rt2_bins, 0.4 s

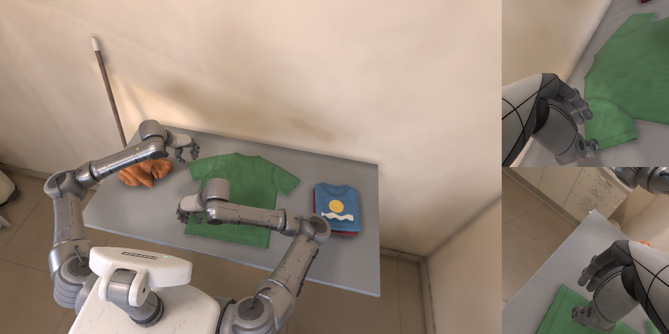R 428 71 73, 0 0 -100, -3 100 0, 31, tips 15 27 133, 25 75 135, 6 75 135, -11 77 131. L 692 181 98, 0 0 -100, -73 68 0, 31, tips 15 -28 133, 24 -74 135, 6 -76 135, -11 -77 131. Base. Camera -61 -253 1104, 60 13 -79, 22 -97 1

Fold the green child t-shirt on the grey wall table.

0 126 132 113 128 128 128 169 128 126 129 128 130 128 128 128 128 128 128 128 139 121 102 128 128 103 171 128 129 129 128 127 129 128 128 128 128 128 128 128 128 128
